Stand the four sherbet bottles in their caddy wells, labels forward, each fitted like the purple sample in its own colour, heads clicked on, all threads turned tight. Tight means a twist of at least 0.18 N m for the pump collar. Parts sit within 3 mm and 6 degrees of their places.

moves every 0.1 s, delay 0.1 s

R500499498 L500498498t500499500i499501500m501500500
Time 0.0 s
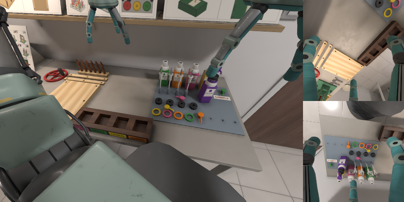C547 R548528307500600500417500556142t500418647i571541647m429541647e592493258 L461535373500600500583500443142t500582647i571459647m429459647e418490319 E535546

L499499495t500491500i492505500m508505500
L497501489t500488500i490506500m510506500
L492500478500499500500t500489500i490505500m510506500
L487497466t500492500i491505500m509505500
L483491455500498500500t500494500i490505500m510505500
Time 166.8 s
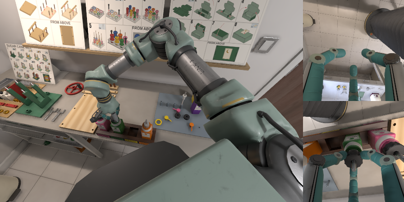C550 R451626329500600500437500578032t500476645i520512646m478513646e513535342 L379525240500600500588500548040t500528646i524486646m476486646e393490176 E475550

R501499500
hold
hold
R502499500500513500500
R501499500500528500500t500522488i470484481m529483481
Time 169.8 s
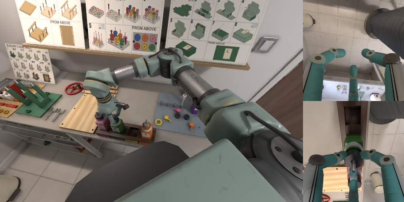C550 R451626329500600500426500433032t500476645i521512646m479513645e519557345 L379525240500600500588500548040t500528646i524486646m476486646e393490175 E475550

R502499499501546500500t500517492i475488486m523486487
R502499500501532500500t500506498i491496497m508495497
R501499500500519500500t500499500i501500500m499500500
Rt500498500i502501500m498501500
R502500500500499500500t500497500i502502500m498501500
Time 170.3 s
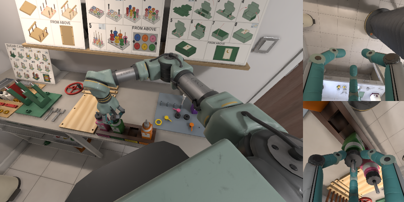C550 R451626329500600500402500483036t500474646i523512646m477514646e520562345 L379525240500600500588500548040t500528646i524486646m476486646e393490175 E475550

R502499500500486500500t500497500i502502500m497501500
R502499499500471500500
R501499499500454501500t500499500
R501499499500442500500
R501498499500435500500t500499500i502501500
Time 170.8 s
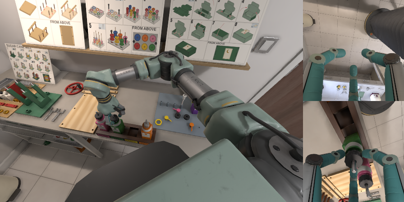C550 R451626329500600500415500447042t500471646i525515646m474515646e519560345 L379525240500600500588500548040t500528646i524486646m476486646e393490175 E475550

R501498499500433500500t500498500m499501500
R501498499500432501500i502501500m498501500
R502499500500432501500t500498501
R502499500500432500500
R502498500500432500500
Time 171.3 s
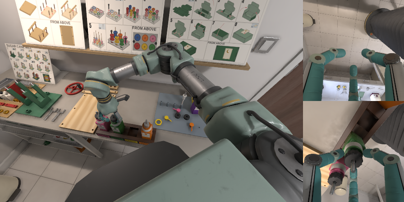C550 R451626329500600500501500400047t500469646i527516646m473516646e518552345 L379525240500600500588500548040t500528646i524486646m476486646e393490175 E475550

R501498499500432500500
R501498499500432500500
R501499499500432500500
R502499500500432500500
R502499500500432500500
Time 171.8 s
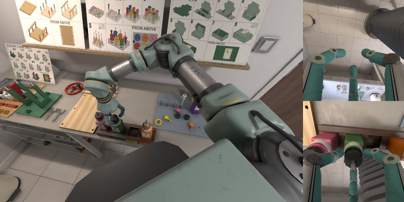C550 R451626329501600500592499460047t500468647i527516646m472516646e516545344 L379525240500600500588500548040t500528646i524486646m476486646e393490175 E475550

R502498499500432501500
R501499499500432501500
R501498499500432500500
R501499499500432500500
R501499499500434500500
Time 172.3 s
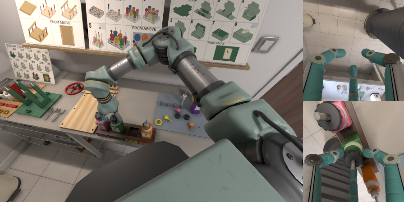C550 R451626329500600500581500559047t500468647i527516646m472516646e514540343 L379525240500600500588500548040t500528646i524486646m476486646e393490175 E475550

R502499500500442500500
R502498500500452500500t500504500i497498500m503498500
R502499500500468500500t500505500i496498500
R501499499500481500500t500505500i496498500m503498501
R501499499500491500500t500505500i496498500m503498501
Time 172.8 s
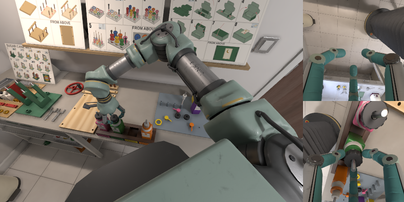C550 R451626329500600500528500596040t500473647i524514646m475514646e514537343 L379525240500600500588500548040t500528646i524486646m476486646e393490175 E475550

Rt500501500i496498500m504498500
Rt500499500i499499500m505497500
Rt500502499m501499499
Rt500513495i487492494m513493494
Rt500521491i477487488m522488488
R502498499500501500500t500521491i476486487m523487487
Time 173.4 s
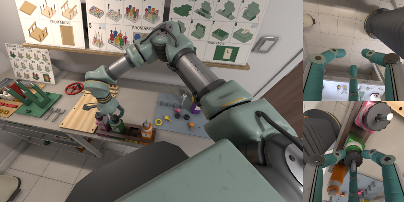C550 R451626329500600500525500597034t500475646i522513646m478513646e514537343 L379525240500600500588500548040t500528646i524486646m476486646e393490175 E475550

R502498499500504501500t500519492
R502498500500515501500
R501498500500529500500m522486488
R501498500500546500500
R501498499500558500500
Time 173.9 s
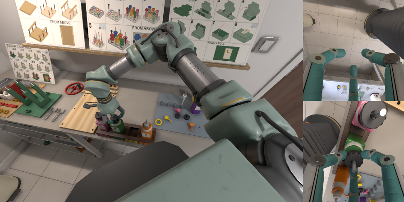C550 R451626329500600500546500589033t500476646i522512646m479513646e514538343 L379525240500600500588500548040t500528646i524486646m476486646e393490175 E475550

R502498499500565500500
R502498499500567500500
R502498500500568500500t500520491i475486486m523485487
R502498499500568500500t500522489i472484483m525483484
R501498499500568500500t500520491i475486486m522485487
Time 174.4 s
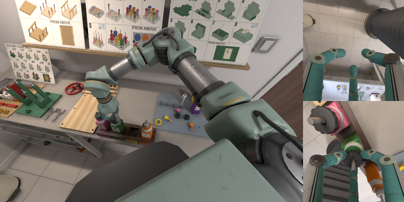C550 R451626329500600500598500521033t500476646i522512646m479513646e516542344 L379525240500600500588500548040t500528646i524486646m476486646e393490175 E475550

R501498499500568500500t500522489i472484483m525483484
R501498499500569500500t500521490i473485484m524484486
R502498500500569500500t500520491i475486486m522485487
R502498499500568500500t500522489i472484483m525483484
R502498499500568500500t500525487i470483480m528482481
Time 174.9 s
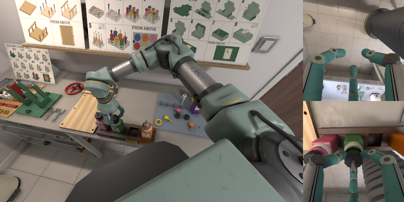C550 R451627329500600500567500426033t500476646i521512646m479512646e517547345 L379525240500600500588500548040t500528646i524486646m476486646e393490175 E475550

R501498499500568500500t500526486i468482478m530481480e503518501
R501498499500568500500t500521490i474486485m523485486
R501498499500568500500t500518492i477487487m521486488
R502498500500568500500t500521491i474485485m524484486
R502498500500568500500t500523489i471483482m527482483
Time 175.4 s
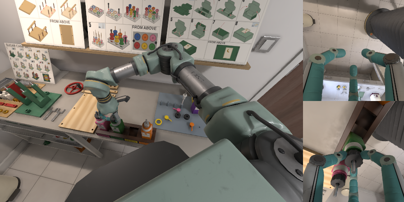C550 R451626329500600500461500408033t500476646i521513646m479512646e519555345 L379524240500600500588500548040t500528646i524486646m476486646e393489175 E475550

R502498499500567500500t500519492i477487487m521486488
R501498499500559500500
R501498499500548500500t500514494i482490491m516489492
R501498500500532500500t500505498i494496498m506496498
R502498500500519500500t500499500i501500500m499500500
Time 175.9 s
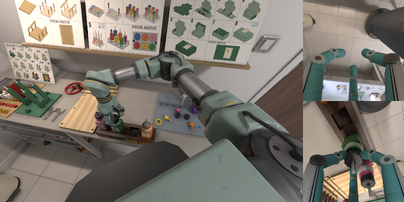C550 R451626329500600500404500473033t500475646i521513646m479512646e520561345 L379524240500600500588500548040t500528646i524486646m476486646e393489175 E475550

R502498499t500498500i501501500m498501500
R502499499500499500500t500497500i502502500m497501500
R502499499500485500500t500496500i502502500m497501500
R501499499500471500500t500496500i504502500m496502500
R501499499500454500500t500497500
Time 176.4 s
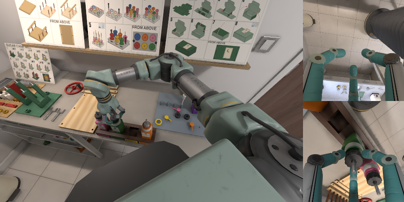C550 R451626329500600500402500478041t500471647i524514647m476514646e520561345 L379524240500600500588500548040t500528646i524486646m476486646e393489175 E475550

R501499500500442500500
R502499500500435500500t500499500
R502498500500433501500
R502498499500432501500
R501498499500432500500
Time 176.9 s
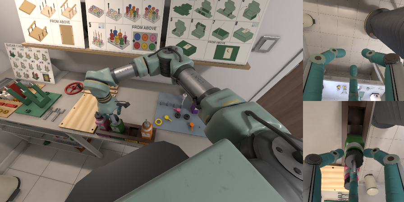C550 R451626329500600500461500408048t500468647i528516647m473516647e519553346 L379524240500600500588500548040t500528646i524486646m476486646e393489175 E475550

R501499499500432500500
R501499499500432500500
R502499499500432500500
R502498499500432500500
R501498500500432500500
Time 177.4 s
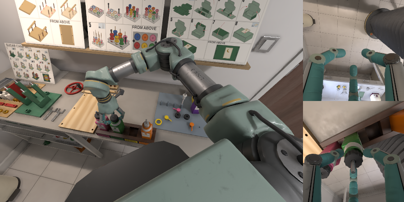C550 R451626329500600500551500414048t500468647i528516647m473516647e517548345 L379524240500600500588500548040t500528646i524486646m476486646e393489175 E475550

R501498500500432500500
R502499500500432500500
R502499499500432501500
R502499499500432501500
R501498499500432500500
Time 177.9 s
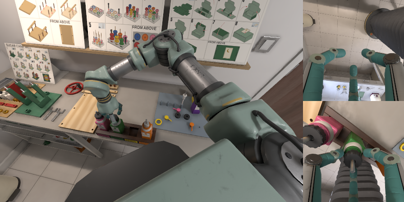C550 R451626329500600500599500511048t500468647i528516647m473516647e516541344 L379524240500600500588500548040t500528646i524486646m476486646e393489175 E475550

R501499499500432500500
R501499500500434500500
R502499500500442500500
R502498500500453500500t500504500i496498500m503498500
R502498499500468500500t500505500i495497500m504498500
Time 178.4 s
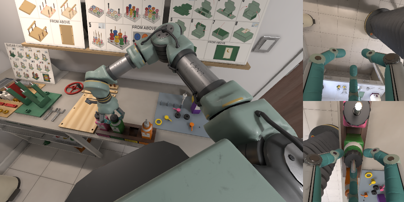C550 R451626329500600500554500584048t500468647i528516647m473516647e514538343 L379524240500600500588500548040t500528646i524486646m476486646e393489175 E475550

R501498499500481500500t500505500m504498500
R501499499500491500500t500505500i495497500m504498500
Rt500501500i495497500m504498500
Ri500499500m504497500
Rt500507497i493495496m507496497
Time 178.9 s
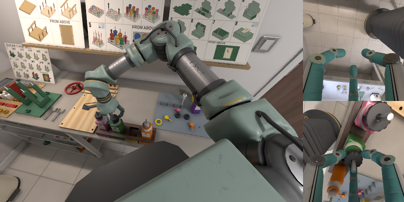C550 R451626329500600500525500597037t500473647i522513647m477513647e514537343 L379524240500600500588500548040t500528646i524486646m476486646e393489176 E475550

Rt500518493i480488489m519489490
R502499499500502500500t500521491i475485486m523487487
R501498499500513500500
R501498500500528501500i477486487
R501498500500544501500
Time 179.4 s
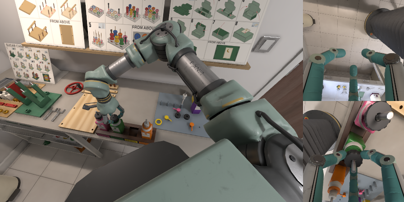C550 R451626329501600500533500594033t500475646i521512646m479513646e514537343 L379524240500600500588500548040t500528646i524486646m476486646e393489175 E475550

R502498500500555500500
R502499500500562500500
R502499499500564500500
R501499499501565500500
R502499499500564500500
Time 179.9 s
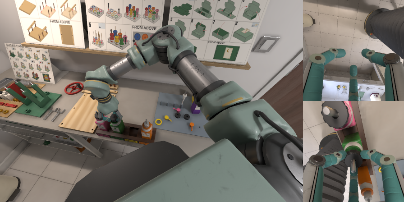C550 R451626329500600500593500536033t500475646i522512646m480513646e515541344 L379524240500600500588500548040t500528646i524486646m476486646e393489175 E475550

R501499500500564500500t500520491i475486486m522485487
R502499500500565500500t500523489i472485483m525483484
R501499500500565500500t500520491i475487486m522485487
R502499499500565500500t500523489i472485483m525484484
R502498499500564500500t500525487i469483480m528482481
